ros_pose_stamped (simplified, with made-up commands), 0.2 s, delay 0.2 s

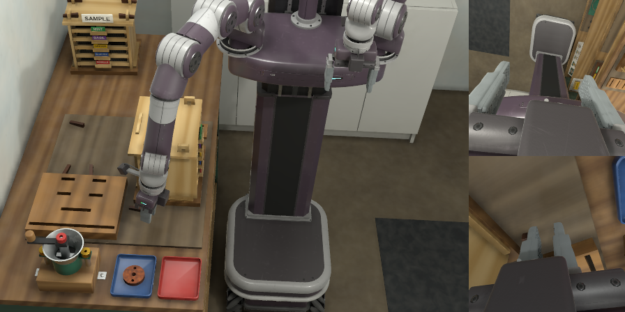R 437 -416 60, -3 -14 -99, 96 -27 1, 20. L 274 86 413, 0 0 -100, 0 -100 0, 94. Base. Camera 1536 -191 1457, -69 0 -72, -3 100 3
right_pose: {position: {x: 0.4370, y: -0.4160, z: 0.0602}, orientation: {x: 0.796, y: 0.601, z: -0.057, w: 0.048}}
right_gripper: {position: 0.0198}
left_pose: {position: {x: 0.2736, y: 0.0862, z: 0.4128}, orientation: {x: -1.000, y: 0.000, z: 0.001, w: 0.001}}
left_gripper: {position: 0.0940}
base: {forward: 0.0000, left: 0.0000, turn_left: 0.000}

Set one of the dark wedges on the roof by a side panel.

right_pose: {position: {x: 0.4204, y: -0.4213, z: 0.0487}, orientation: {x: 0.794, y: 0.601, z: -0.076, w: 0.061}}
left_pose: {position: {x: 0.2737, y: 0.0862, z: 0.4128}, orientation: {x: -1.000, y: 0.000, z: 0.000, w: 0.001}}
base: {forward: -0.0001, left: 0.0000, turn_left: 0.000}
